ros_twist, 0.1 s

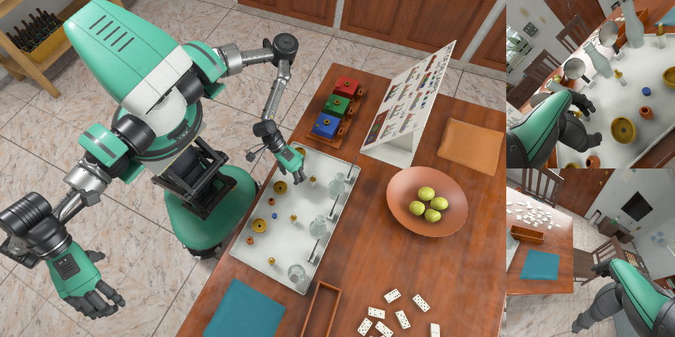R 398 -417 435, 0 0 -100, 94 -34 0, 96, tips 15 -12 123, 21 106 124, 4 106 125, -13 107 122, -28 104 102. L 474 151 84, 7 1 -100, -100 4 -6, 40, tips 15 -19 125, 24 -75 125, 6 -74 125, -10 -40 66, -21 -39 60. Base. Camera 755 -260 1092, -36 31 -88, 78 62 -10

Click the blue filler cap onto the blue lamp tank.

right_twist: {linear: {x: 0.000, y: 0.000, z: 0.000}, angular: {x: 0.00, y: 0.00, z: 0.00}}
right_gripper: {position: 0.096}
right_thumb: {thumb_x: 0.000, thumb_y: 0.000, thumb_z: 0.000}
right_index: {index_x: 0.000, index_y: 0.000, index_z: 0.000}
right_middle: {middle_x: 0.000, middle_y: 0.000, middle_z: 0.000}
right_ring: {ring_x: 0.000, ring_y: 0.000, ring_z: 0.000}
right_little: {little_x: 0.000, little_y: 0.000, little_z: 0.000}
left_twist: {linear: {x: 0.044, y: -0.230, z: -0.019}, angular: {x: 0.01, y: 0.01, z: -0.16}}
left_gripper: {position: 0.040}
left_thumb: {thumb_x: 0.000, thumb_y: 0.000, thumb_z: 0.000}
left_index: {index_x: 0.000, index_y: 0.000, index_z: 0.000}
left_middle: {middle_x: 0.000, middle_y: 0.000, middle_z: 0.000}
left_ring: {ring_x: 0.000, ring_y: 0.000, ring_z: 0.000}
left_little: {little_x: 0.000, little_y: 0.000, little_z: 0.000}
cmd_vel: {linear: {x: 0.000, y: 0.000}, angular: {z: 0.00}}
